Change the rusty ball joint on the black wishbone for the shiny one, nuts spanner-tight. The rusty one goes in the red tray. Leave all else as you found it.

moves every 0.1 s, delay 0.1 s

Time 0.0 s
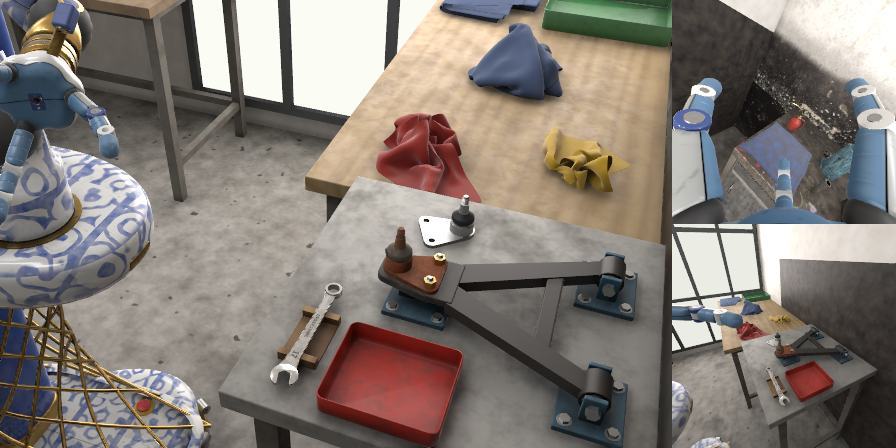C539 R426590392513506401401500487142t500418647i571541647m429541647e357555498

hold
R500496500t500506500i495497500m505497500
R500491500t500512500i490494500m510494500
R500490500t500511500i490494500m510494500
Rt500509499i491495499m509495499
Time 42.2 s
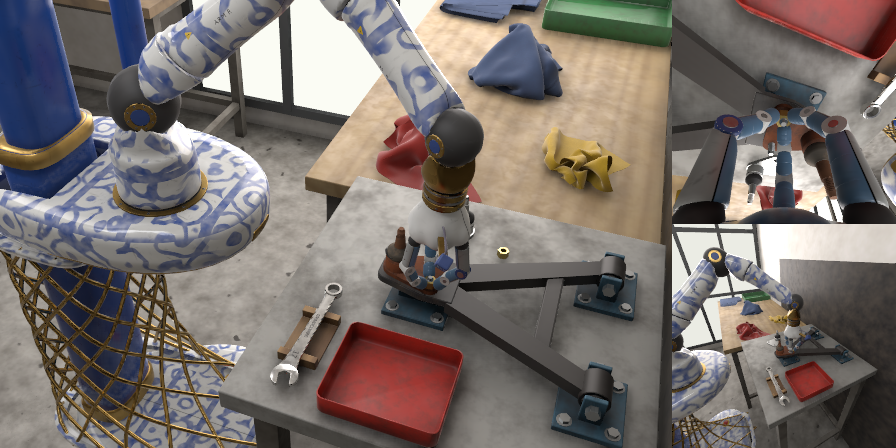C539 R537681446497600504412495547012t500485646i512507646m488507646e490579496

R500499500502444498500
R500499501502445498500
R500499501502445498500
R500499501502445498500
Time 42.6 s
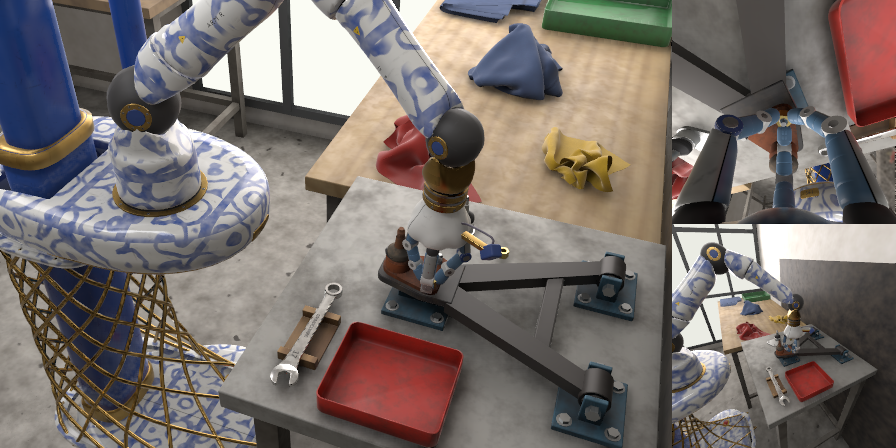C539 R537680446496600503405498468012t500486646i512507646m488507646e487576490

R500499501502445498500
R500499501502445498500
R500499501502445498500
R500499501503445498500
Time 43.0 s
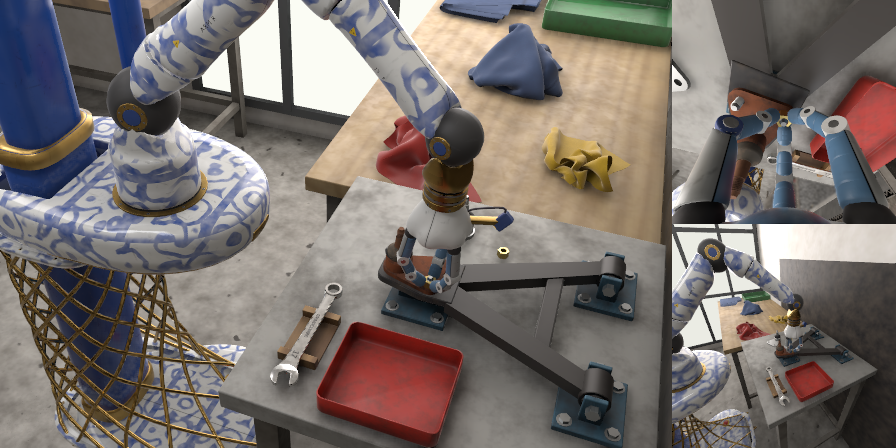C539 R537680446497600503458501409012t500486646i512507646m488508646e484574485

R500499501503445498500
R500499501502445498500
R500499501502445498500
R500499501502444499500
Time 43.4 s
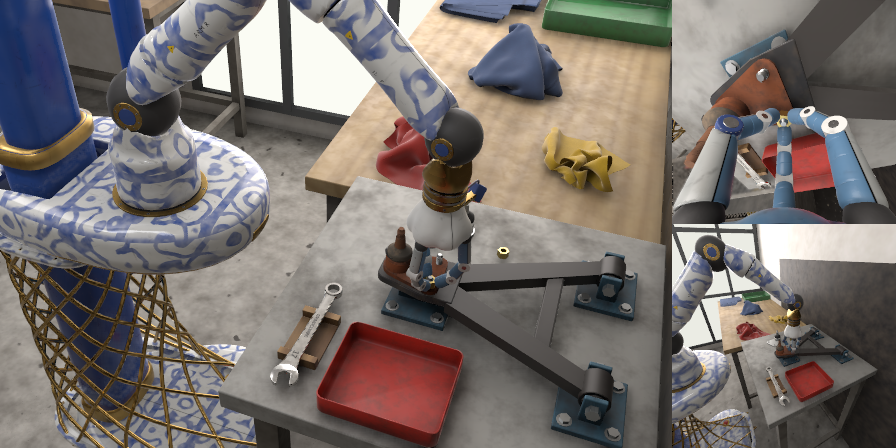C539 R537680446497600503538504408012t500486646i512507646m488508646e481573479

R500499501502444498500
R499499501502445498500
R499499501502445498500
R500499501502445499500m515490490
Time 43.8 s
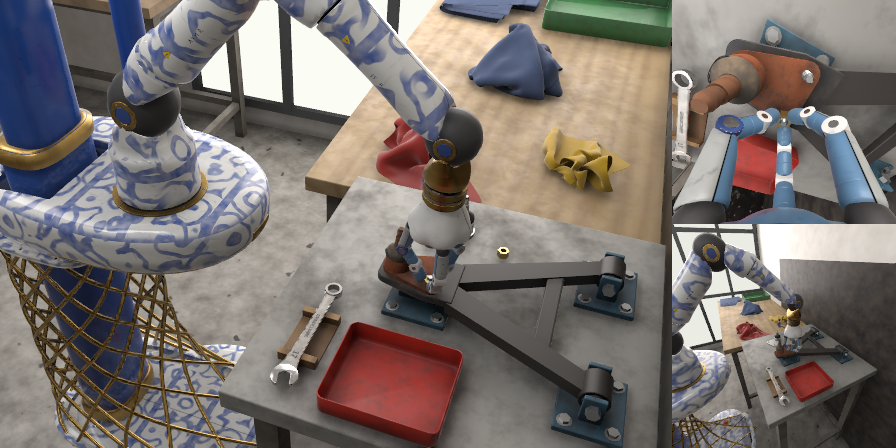C539 R537680446497600503594504465012t500486646i511507646m488507646e478572473

R500499501502445499500
R500499501503445498500
R499499501503445498500
R499499501502445498500
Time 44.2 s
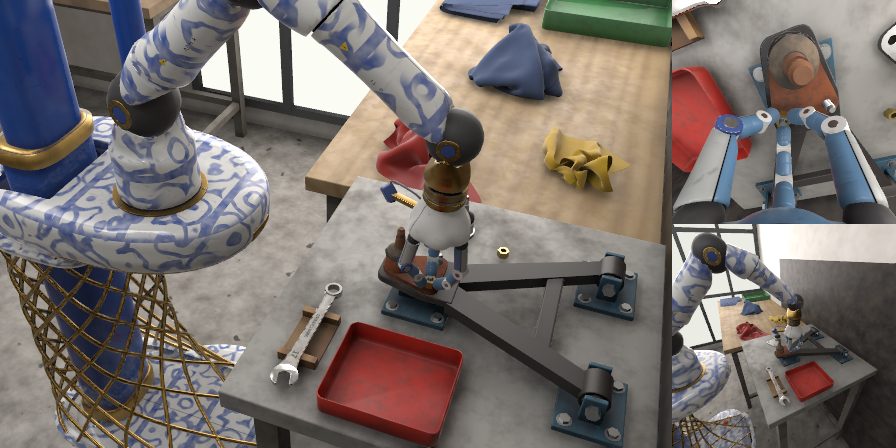C539 R537680446497600503590501544012t500485646i511506646m488507646e476573467

R500499501502445498500
R500499500502445498500
R500499500502445498500
R500499501502445498500m514491492
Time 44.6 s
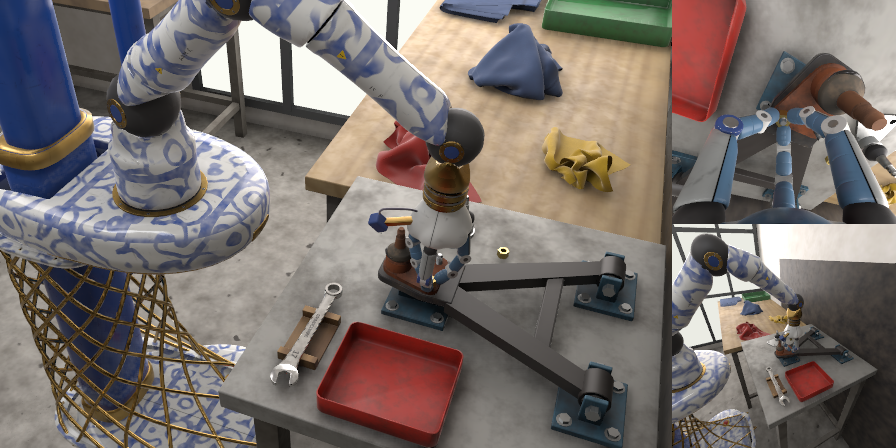C539 R537680446496600503529498596012t500485646i512506646m488507646e473574461

R500499501502444497500
R500498500502444497500
R500498501502445498500
R501499501502445498500
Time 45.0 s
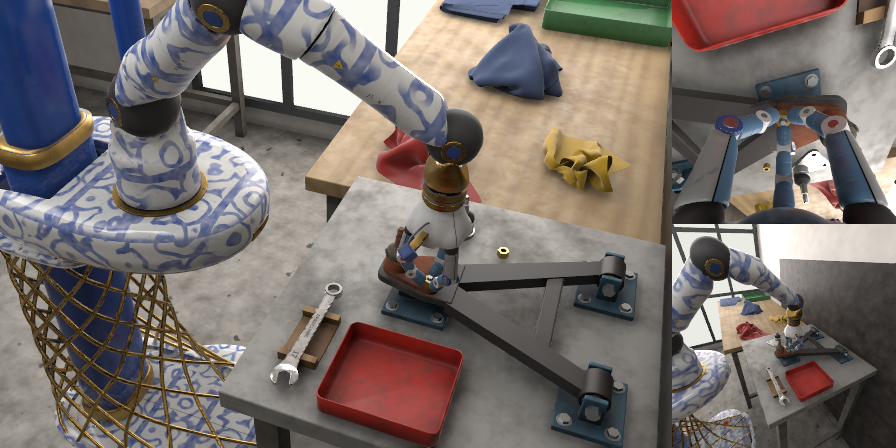C539 R537680446497600503449495586012t500485646i512506646m488507646e470576455

R501499501502449497500
R500499501501467498500
hold
hold
